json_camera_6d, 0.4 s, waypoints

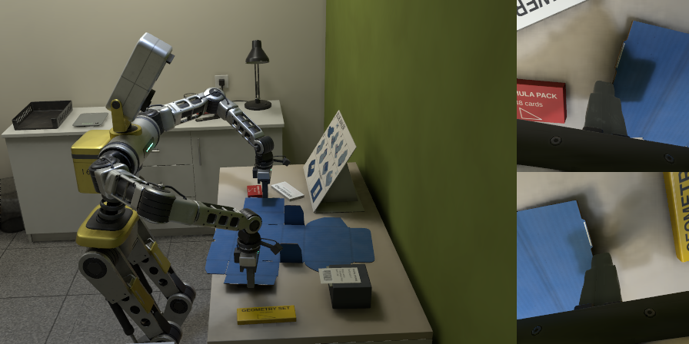R -22 331 1740, 3 92 40, -10 40 -91, 0. L 27 88 2269, 3 91 42, -8 42 -90, 0. Base. Camera 1059, -3 -91 -41
{"right": {"position": [-0.022, 0.331, 1.740], "rotation": [0.995, 0.011, -0.099, -0.095, 0.399, -0.912], "gripper": 0.000}, "left": {"position": [0.027, 0.088, 2.269], "rotation": [0.996, 0.003, -0.086, -0.079, 0.423, -0.903], "gripper": 0.000}, "base": [0.000, 0.000, 0.000]}

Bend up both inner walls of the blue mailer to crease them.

{"right": {"position": [-0.021, 0.285, 1.756], "rotation": [0.995, 0.009, -0.096, -0.092, 0.411, -0.907], "gripper": 0.000}, "left": {"position": [0.023, 0.070, 2.223], "rotation": [0.996, 0.004, -0.088, -0.082, 0.411, -0.908], "gripper": 0.000}, "base": [0.000, 0.000, 0.000]}
